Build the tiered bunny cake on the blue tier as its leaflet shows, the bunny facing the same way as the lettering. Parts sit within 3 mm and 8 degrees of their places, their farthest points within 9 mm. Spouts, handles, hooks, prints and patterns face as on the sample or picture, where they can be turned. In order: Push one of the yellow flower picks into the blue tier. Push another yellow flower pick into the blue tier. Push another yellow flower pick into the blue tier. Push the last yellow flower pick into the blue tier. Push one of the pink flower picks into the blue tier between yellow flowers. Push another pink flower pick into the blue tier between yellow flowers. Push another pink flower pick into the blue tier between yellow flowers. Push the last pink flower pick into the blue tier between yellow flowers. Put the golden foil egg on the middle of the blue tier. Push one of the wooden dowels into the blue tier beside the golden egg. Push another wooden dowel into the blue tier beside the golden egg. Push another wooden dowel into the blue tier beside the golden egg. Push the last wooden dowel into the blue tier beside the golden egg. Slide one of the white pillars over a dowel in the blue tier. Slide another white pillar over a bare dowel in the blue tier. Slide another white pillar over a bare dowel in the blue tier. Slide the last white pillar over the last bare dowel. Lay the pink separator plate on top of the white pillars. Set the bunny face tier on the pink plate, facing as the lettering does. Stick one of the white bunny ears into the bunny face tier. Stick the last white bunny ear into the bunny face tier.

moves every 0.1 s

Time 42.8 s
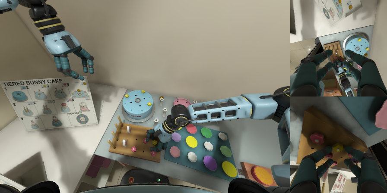C549 R509631286455587478544500410029t518478631i519522631m481522631r481479631e603553287 L440554327516598492545500589028t519523631i519478631m481478631r481523631e394513266

Rt500505500m500495500r500505500
Rt500504500i500494500m500496500r500504500
Rt500502499i500496499m500498499r500503499
Rt500506498i500490497m500493497r500508497
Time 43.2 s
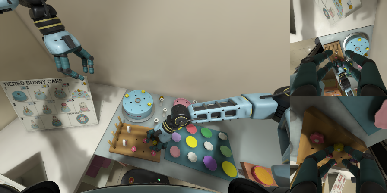C549 R509631286456587478544499410023t518482631i519521632m481516631r481484631e603553287 L440554327516598492545500589028t519523631i519478631m481478631r481523631e394513267

Rt500510496i500484494m500487495r500513494
Rt500510496i500483494m500487495r500514494
Rt500510496i500483494m500490496
Rr500506498
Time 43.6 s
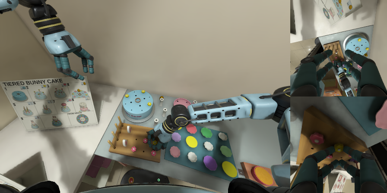C549 R509631286456587478544500410017t518485630i519518630m481507627r481494627e603553287 L440554327516598492545500589028t519523631i519478631m481478631r481523631e394513266

hold
hold
R500500500
R500499500
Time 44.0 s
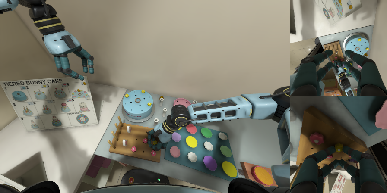C549 R509631286455587478544500410015t518486630i519516630m481507627r481494627e603553287 L440554327516598492545500589028t519523631i519478631m481478631r481523631e394513266

R500497499t500508498i500487495m500495498r500504498
R500494499t500506498i500490496m500498499r500502499
R500489498t500503499i500495498m500502501r500497501
R500484499t500502500i500497500m500504502r500496502
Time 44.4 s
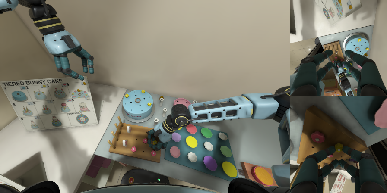C549 R509629286455587478544500410015t518485630i519516630m481508628r481494627e603553287 L440554327516598492545500589028t519523631i519478631m481478631r481523631e394513266

R499478500r500496502
R497472504500501500500
R491468512500503500500
R482465524501506500500t500502499i500496498m500502500r500498500
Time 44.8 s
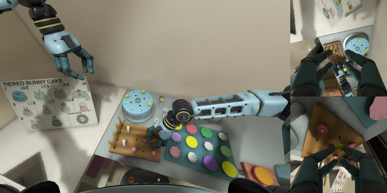C549 R508623287455587479543500410017t518485631i519518631m481510629r481490629e604549286 L440554327516598492545500589028t519523631i519478631m481478631r481523631e394513266

R473465535501508500500r500499500
R466467543500510500500
R462471548500512500500i500496499e466486522
R460474550500513501500t500504499i500494498m500497499r500502499e464487521
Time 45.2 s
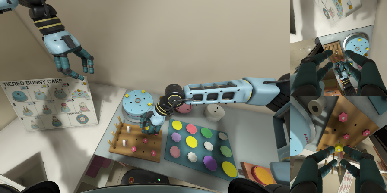C549 R498611300454587483534500406017t518484631i519518631m481512629r481489629e596545292 L440554327516598492545500589028t519523631i519478631m481478631r481523631e394513266

R459477552501514501500t500506498i500491497m500495498r500505498
R459481552501514501500t500507498i500489497m500493498r500507498
R460488552501514501500i500488496m500494498r500506498
R461496551501513501500t500508497i500488496m500495498
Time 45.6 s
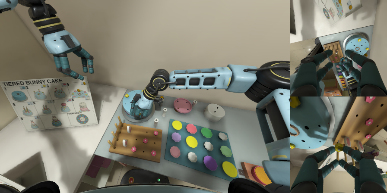C549 R485605317452587490519500402016t518485630i519517631m481507628r481494628e583542298 L440554327516598492545500589028t519523631i519478631m481478631r481523631e394513266

R467506543501511501500t500507498i500489496m500497499
R477514531501508501500t500506498i500492497m500499500r500501500
R487517518t500504499i500493498m500501501r500499501
Ri500494498m500502501r500498501
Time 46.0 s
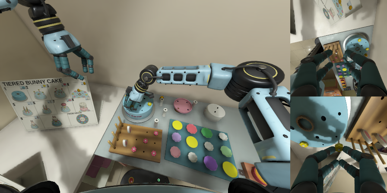C549 R476607329451587495510499400015t518485630i519517631m481508628r481493628e573545301 L440554327516598492545500589028t519523631i519478631m481478631r481523631e394513266

Rt500503499i500496499m500503501r500497501
Rt500502499i500497499m500503501r500497501
R501500499501501500500m500503501r500496501
R501500499t500502500i500497499m500503501
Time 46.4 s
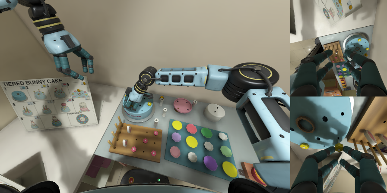C549 R476609330450587496509500400017t518485631i519518631m481511629r481490629e572546302 L440554327516598492545500589028t519523631i519478631m481478631r481523631e394513266

Rt500503499i500495499m500501500r500499500
Rr500501500
Rm500499500
hold
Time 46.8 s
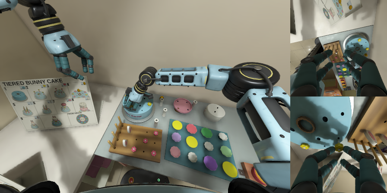C549 R476609330450587496508501400017t518485631i519518631m481511629r481490630e572545302 L440554327516598492545500589028t519523631i519478631m481478631r481523631e394513266

R501500499499500500500
R501501500497501499500
R500503501
R500506501
